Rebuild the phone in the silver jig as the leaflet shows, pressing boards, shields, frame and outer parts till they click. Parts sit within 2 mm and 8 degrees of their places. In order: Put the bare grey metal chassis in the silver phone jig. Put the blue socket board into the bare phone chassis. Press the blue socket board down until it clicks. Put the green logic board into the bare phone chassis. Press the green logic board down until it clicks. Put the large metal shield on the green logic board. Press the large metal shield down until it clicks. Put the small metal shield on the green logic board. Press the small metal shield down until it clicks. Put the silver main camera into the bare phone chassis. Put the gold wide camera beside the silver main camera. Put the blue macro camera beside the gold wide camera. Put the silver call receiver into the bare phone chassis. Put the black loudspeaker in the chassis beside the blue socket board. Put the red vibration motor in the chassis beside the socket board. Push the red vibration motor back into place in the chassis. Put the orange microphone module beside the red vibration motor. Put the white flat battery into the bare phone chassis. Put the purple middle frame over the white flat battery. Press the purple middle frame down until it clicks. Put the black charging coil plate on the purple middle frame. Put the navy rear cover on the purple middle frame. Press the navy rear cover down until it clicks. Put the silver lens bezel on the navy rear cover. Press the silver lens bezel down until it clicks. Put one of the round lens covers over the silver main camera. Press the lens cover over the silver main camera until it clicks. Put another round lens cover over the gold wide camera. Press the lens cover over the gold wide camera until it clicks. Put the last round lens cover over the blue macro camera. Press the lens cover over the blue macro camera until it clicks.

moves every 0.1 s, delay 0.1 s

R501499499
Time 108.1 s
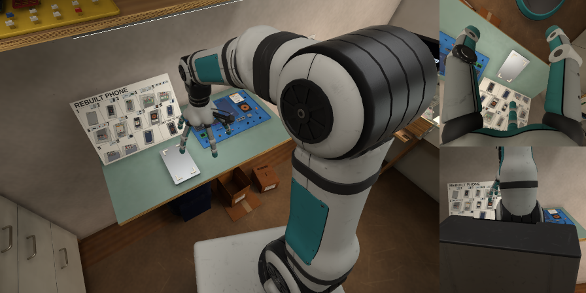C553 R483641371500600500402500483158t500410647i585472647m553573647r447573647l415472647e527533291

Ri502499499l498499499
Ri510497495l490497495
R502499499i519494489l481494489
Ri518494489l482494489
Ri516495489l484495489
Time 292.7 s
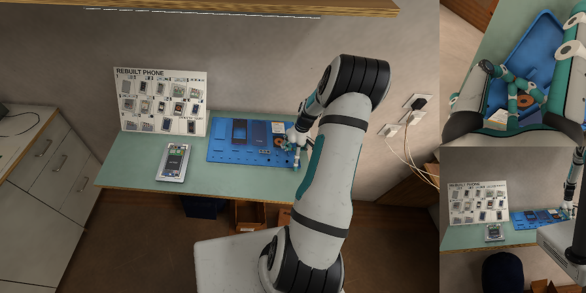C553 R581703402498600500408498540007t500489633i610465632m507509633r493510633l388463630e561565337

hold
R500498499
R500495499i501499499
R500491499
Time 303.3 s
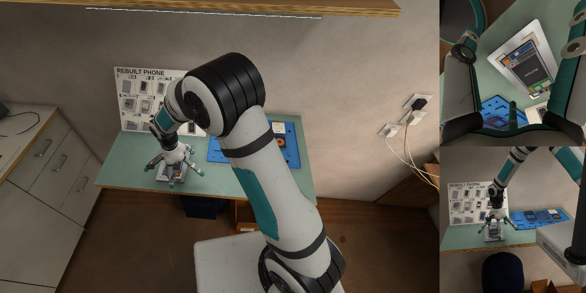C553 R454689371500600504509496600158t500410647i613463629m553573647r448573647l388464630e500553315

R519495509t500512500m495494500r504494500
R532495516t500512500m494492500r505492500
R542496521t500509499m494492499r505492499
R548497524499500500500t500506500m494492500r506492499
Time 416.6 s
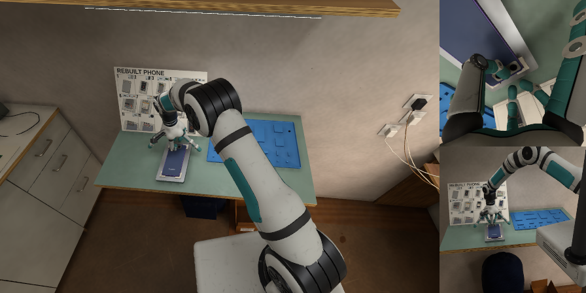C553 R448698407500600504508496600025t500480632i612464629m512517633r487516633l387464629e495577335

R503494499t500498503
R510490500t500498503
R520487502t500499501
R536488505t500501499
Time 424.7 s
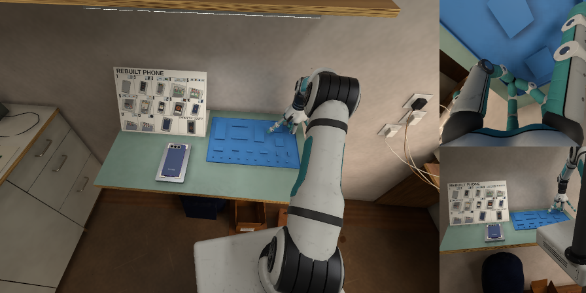C553 R584699430500600500509500600007t500489632i609465633m507509632r493509633l391464633e561581347

hold
R492493497
R483486495
R468484492
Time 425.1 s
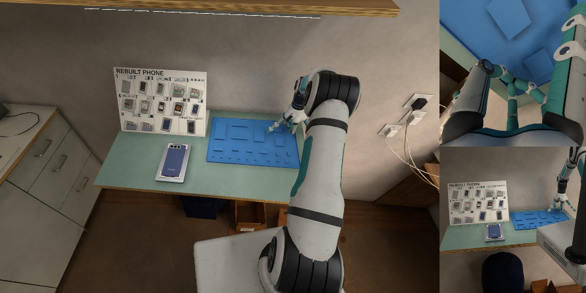C553 R581697429500600500509500600007t500489632i609465633m507509632r493509633l391464633e559578346

R455488489
R447492488
R446494488
R447495488
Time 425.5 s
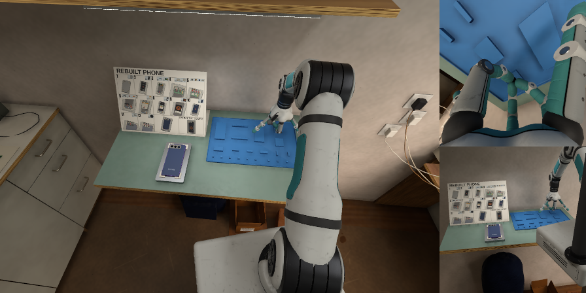C553 R560693425500600500509500600007t500489632i609465633m507509632r493509632l391464633e549570343

R447496487
R447496487
R447496487
R447497488
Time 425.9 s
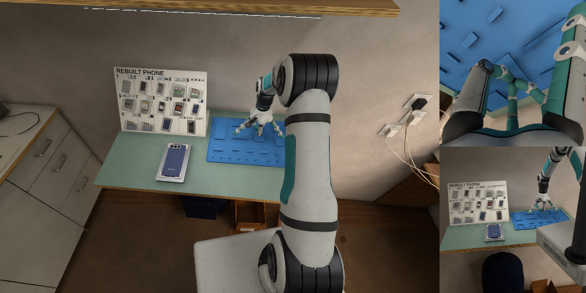C553 R537692420500600500509500600007t500489632i609465633m507509632r493509632l391464633e538565340

R447497488
R447498487
R447498487
R447499488
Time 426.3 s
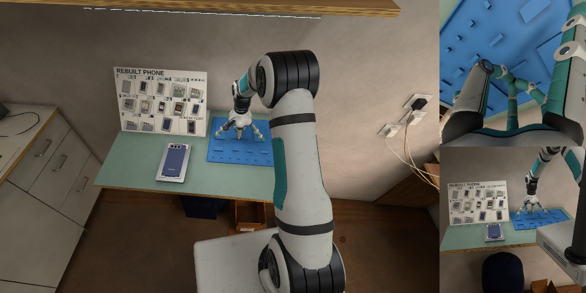C553 R514691415501600500509500600007t500489632i609465633m507509632r493509632l391464633e527562338

R448499488
R448500488
R448501488
R448501488
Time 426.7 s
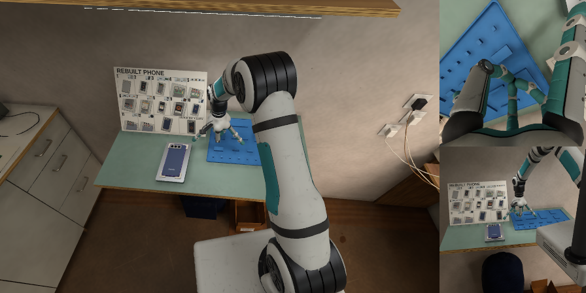C553 R491691410501600500509500600007t500490632i609465633m507509632r493509632l391464633e516563336

R448501487
R448501487
R449502488
R450502489
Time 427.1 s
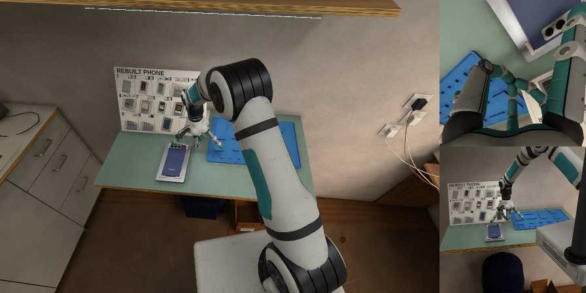C553 R468692405501600500509500600006t500490632i609465633m507509632r493509632l391464633e506567334

R454504489
R465505491
R478506494
R490504497
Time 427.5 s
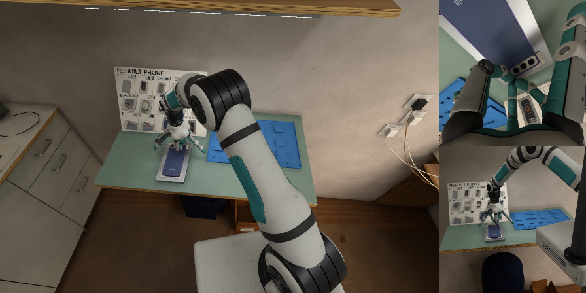C553 R453695402501600500509500600006t500490632i609465633m507509632r493509632l391464633e498571333

R496502498
hold
hold
hold
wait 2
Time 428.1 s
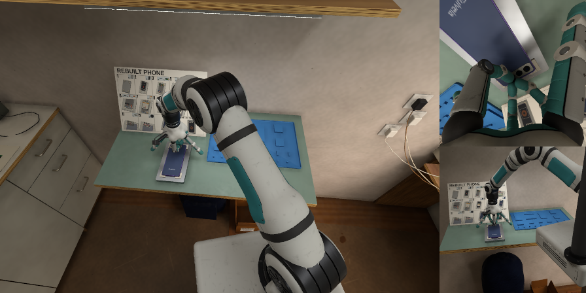C553 R451696401500600500509500600006t500490632i609465633m507509632r493509632l391464633e497572333

R503498499
hold
hold
hold
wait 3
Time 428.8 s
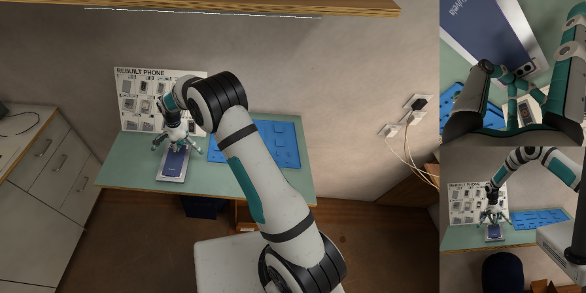C553 R452696401500600500509500600006t500490632i609465633m507509632r493509632l391464633e497572333

R501503500
R501506500
R501505499
R501501499
hold
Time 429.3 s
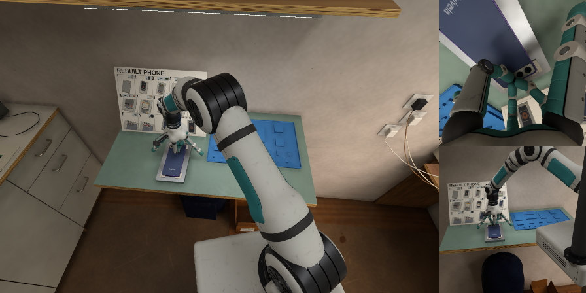C553 R452698401500600500509500600006t500489632i609465633m507509632r493509632l391464633e497573333

hold
Rt500501500
Rt500501500m499500500r501500500
Rt500499500m500501500r500501500
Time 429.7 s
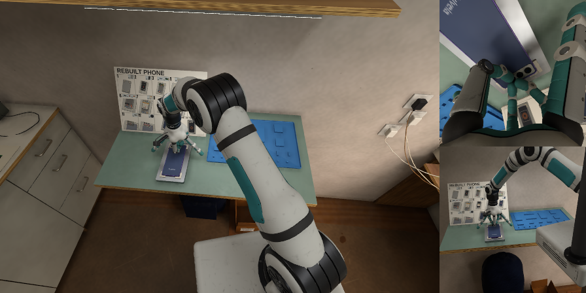C553 R452698402500600500509500600006t500489633i609465633m507509632r493509632l391464633e497573333

Rm501501500r499501500
Rt500498500m501502500r499502500
Rt500498500m501502500r499502500
Rt500494500m503504500r497504500
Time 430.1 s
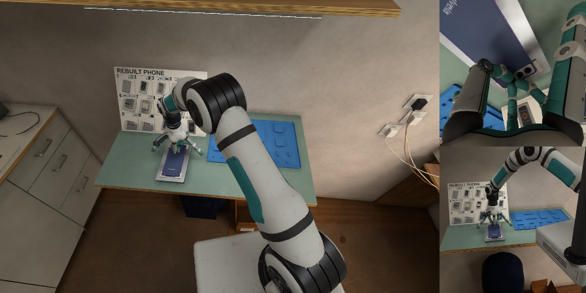C553 R452698402500600500509500600009t500488632i609465633m508510632r492510632l391464633e497573333

Rt500491500i502499498m505506500r496506500l498499498
Ri503499497m504505500l497499497
Rt500496500l497499497
Ri503499497l497499497
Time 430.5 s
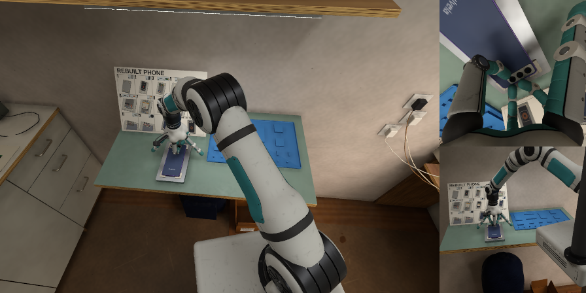C553 R452698402500600500509500600024t500479632i609465632m512516632r488515632l391464632e497573333

Ri504499496l496499496
Rr500501500
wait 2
Rl497499497
Ri504498496
hold
Rl496499496
hold
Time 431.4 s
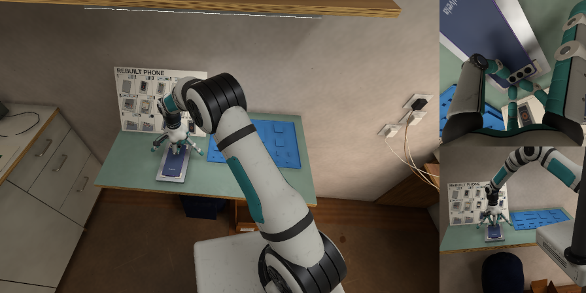C553 R452698402500600500509500600026t500479632i612464630m513516632r488517632l390464632e497573333

hold
R501496499l498499498
R501493500
R502494505502500500500l497499497
R502498510503500500500
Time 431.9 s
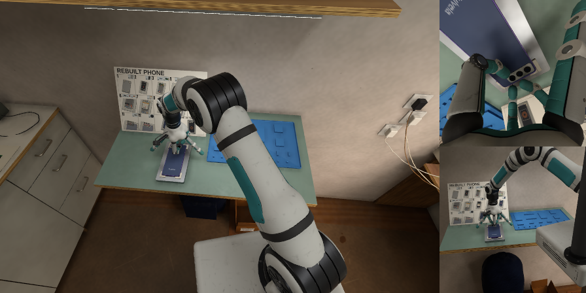C553 R452696402500600500509500600026t500479632i612463630m513516632r488517632l389464631e497572333

R502501511503500499500
R502502510
R502502505501500500500
R502502500
